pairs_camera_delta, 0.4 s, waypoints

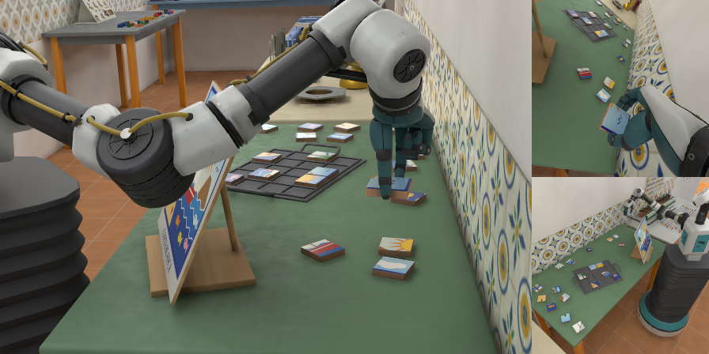R 170 5 1024, 4 95 31, 30 -31 90, 51, tips 15 13 124, 24 79 125, 6 80 125, -10 43 56, -22 42 51. Base. Camera 1341, -4 -95 -31

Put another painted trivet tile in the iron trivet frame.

position x=-2 y=-3 z=+2 rotation rx=-0.2 ry=+0.0 rz=-0.1 grip=-14 thumb thumb_x=+0 thumb_y=+14 thumb_z=-1 index index_x=-1 index_y=-7 index_z=-1 middle middle_x=+0 middle_y=-7 middle_z=-2 ring ring_x=+0 ring_y=+0 ring_z=+0 little little_x=+1 little_y=-1 little_z=+1 | base forward=+18 left=+63 turn_left=+0.0
